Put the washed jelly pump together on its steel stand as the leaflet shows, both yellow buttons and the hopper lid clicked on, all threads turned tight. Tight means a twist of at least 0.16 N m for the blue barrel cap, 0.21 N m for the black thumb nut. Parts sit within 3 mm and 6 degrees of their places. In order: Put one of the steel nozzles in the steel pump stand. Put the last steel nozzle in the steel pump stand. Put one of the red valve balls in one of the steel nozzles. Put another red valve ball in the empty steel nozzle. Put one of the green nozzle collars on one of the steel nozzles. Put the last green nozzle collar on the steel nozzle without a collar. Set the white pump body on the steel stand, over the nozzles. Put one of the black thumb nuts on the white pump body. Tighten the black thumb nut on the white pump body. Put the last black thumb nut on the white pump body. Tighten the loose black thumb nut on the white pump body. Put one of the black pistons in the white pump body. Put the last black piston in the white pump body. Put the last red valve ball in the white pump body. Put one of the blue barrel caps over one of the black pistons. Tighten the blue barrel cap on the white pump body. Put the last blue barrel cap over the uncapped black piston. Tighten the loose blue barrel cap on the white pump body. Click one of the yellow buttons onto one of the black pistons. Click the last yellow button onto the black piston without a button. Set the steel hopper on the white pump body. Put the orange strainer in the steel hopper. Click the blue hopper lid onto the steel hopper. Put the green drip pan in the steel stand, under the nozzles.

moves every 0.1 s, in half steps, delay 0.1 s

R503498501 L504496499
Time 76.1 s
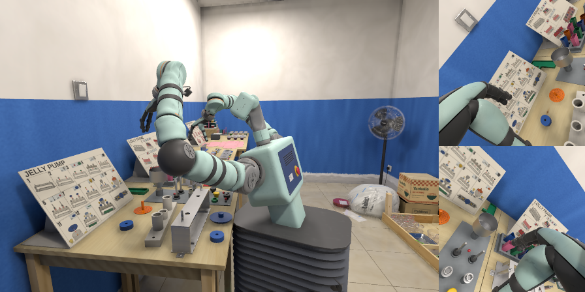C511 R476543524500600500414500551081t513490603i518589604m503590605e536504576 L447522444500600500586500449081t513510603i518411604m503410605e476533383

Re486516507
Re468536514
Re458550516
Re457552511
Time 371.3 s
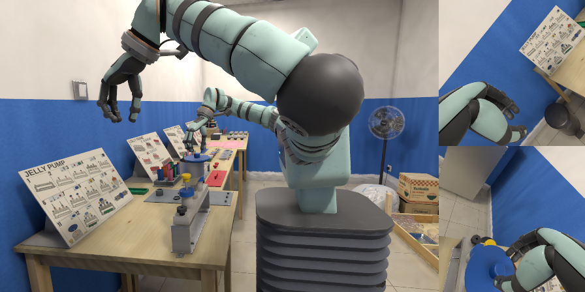C511 R482540448500600500425499434033t512516604i518562606m504562605e511502538 L457506357499600500597500476020t512477604i517444606m503445605e531499313

R504520502t500502500i500498500m500499500
R502518503t501507499i500495499m500498499
Rt500503500i500497500m500497500
Rt500504499i500496499m500498499
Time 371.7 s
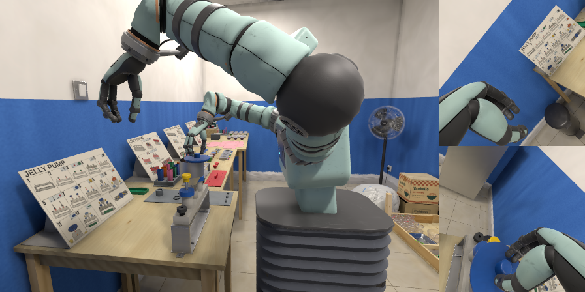C511 R482545448500600500425501434026t513521604i518558605m504560605e510505538 L457506357499600500597500476020t512477604i517444606m503445605e531499313

R503498501t500499500i500499500m500499500
Rt500502500i500496500m500496500
Rt500502501
Ri500496500m500496500
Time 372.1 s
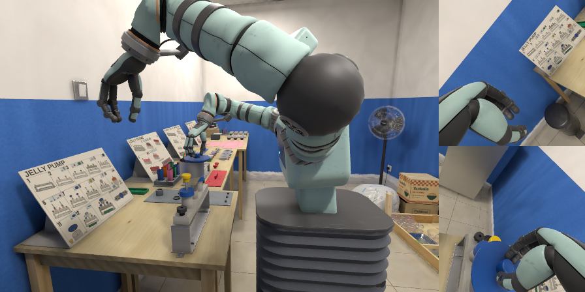C511 R482545448500600500425501434021t513522604i518555605m504556605e510505537 L457506357499600500597500476020t512477604i517444606m503445605e531499313

Rt500503500i500496500m500496500
Rt500499500i500501500m500496500
Ri500501500m500496500
Rt500504499i500497499m500501500
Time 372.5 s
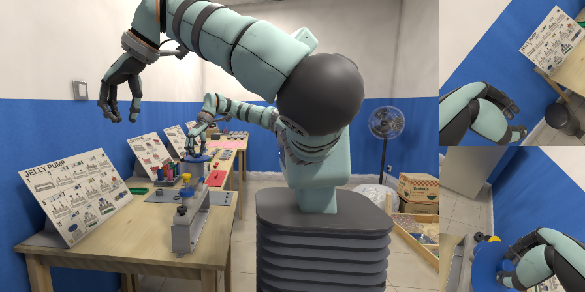C511 R482545448500600500425501434018t513522605i518554605m504552605e510505537 L457506357499600500597500476020t512477604i517444606m503445605e531499313

Rt500511497i500493498m500500499
Rm500499499
Rt501510498m500497499
Ri499493498
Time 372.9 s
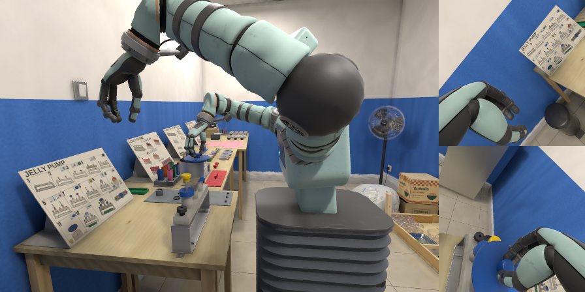C511 R482545448500600500425501434015t513525604i518552605m504553605e510505537 L457506357499600500597500476020t512477604i517444606m503445605e531499313

Rt501510498
hold
Ri499492498m500496499
Rt502511497
R499494506
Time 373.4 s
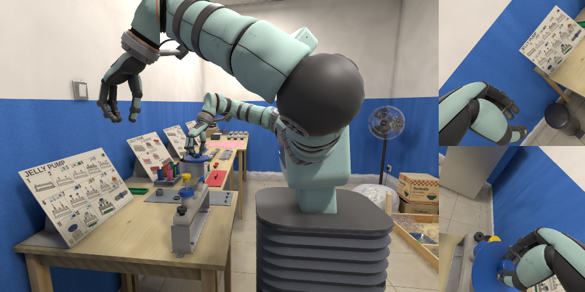C511 R482545448500600500425500433015t513525604i518552605m503552605e510505537 L457506357499600500597500476020t512477604i517444606m503445605e531499313

R492488510
R483488514t501512496
R478492517i500491497m500497498
R481496515
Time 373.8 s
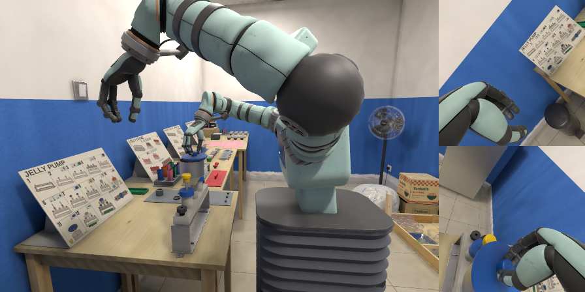C511 R478543451501600500425501434015t513525604i518552605m503552605e511505539 L457506357499600500597500476020t512477604i517444606m503445605e531499313

Rt501512496m500496498
hold
hold
Rt501513496
Ri499490496
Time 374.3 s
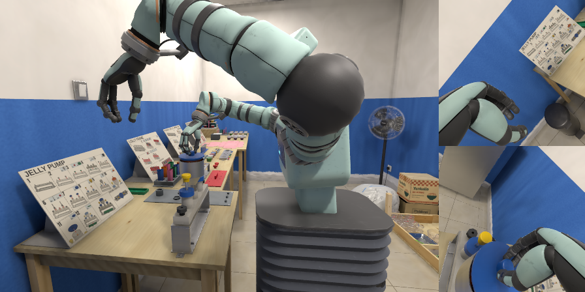C511 R477543451500600500425501433014t513525604i518552605m503552605e511505539 L457506356499600500597500476020t512477604i517444606m503445605e531499313

R502504503496500501500
R504510502493500500500
R504512502
R503512501
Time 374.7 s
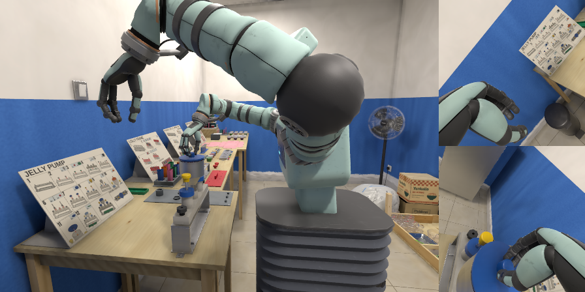C511 R477545451500600497425499434014t513525604i518551605m503552605e511507540 L457506357499600500597500476020t512477604i517444606m503445605e531499313

R503512501
R503510501
R502514503
R502516503
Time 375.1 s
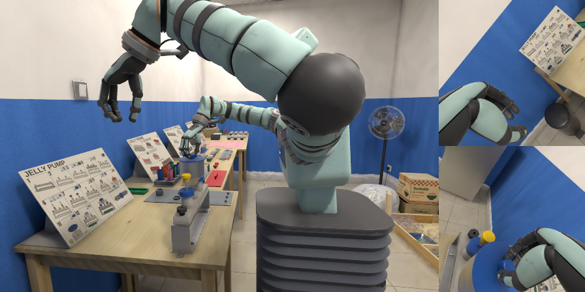C511 R477547451500600497425498434014t513525604i518551605m503552604e511509540 L457506356499600500597501476020t512477604i517444606m503445605e531499313

hold
hold
R499502503
R501494502
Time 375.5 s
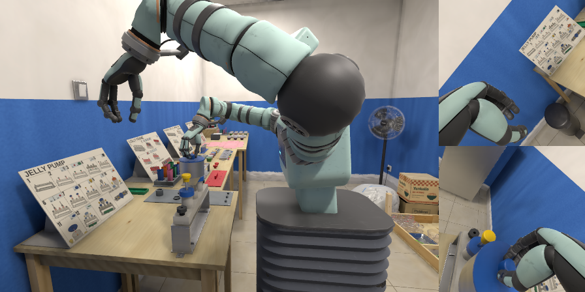C511 R477547451500600497425498434014t513525604i518551605m503552604e511509540 L457506357499600500597500476020t512477604i517444606m503445605e530499313

R504494502
hold
hold
hold
